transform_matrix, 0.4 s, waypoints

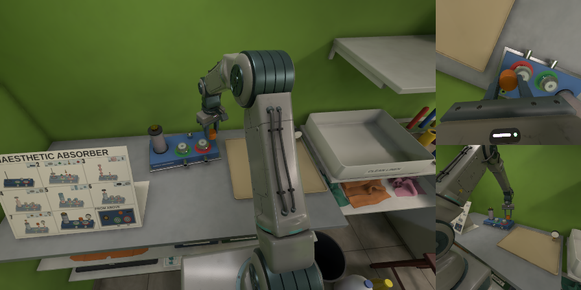R 623 75 127, 0 1 -100, -51 86 0, 37. Base. Camera 2 139 723, 67 -10 -73, -15 -99 0
matrix: -0.863 -0.506 0.002 0.623 -0.506 0.863 0.006 0.075 -0.005 0.005 -1.000 0.127; gripper: 0.037
base: 0.000 0.000 0.000

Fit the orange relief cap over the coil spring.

matrix: -0.553 -0.833 0.005 0.648 -0.833 0.553 0.005 0.110 -0.007 -0.001 -1.000 0.138; gripper: 0.027
